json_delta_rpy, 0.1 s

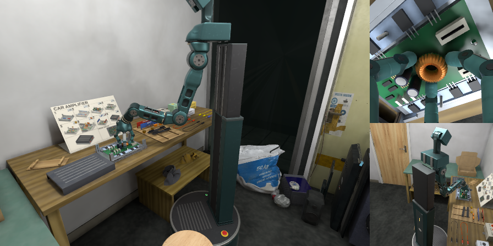R 520 -63 877, 8 0 -100, -89 45 -7, 43, tips 0 -31 152, 26 15 152, -25 14 152. Base. Camera 389 1072 1422, -20 -91 -35, -98 22 0

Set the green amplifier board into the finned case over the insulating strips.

{"arm": {"grip": 0.32, "thumb": {"thumb_x": 0.0, "thumb_y": -1.0, "thumb_z": -0.9}}}
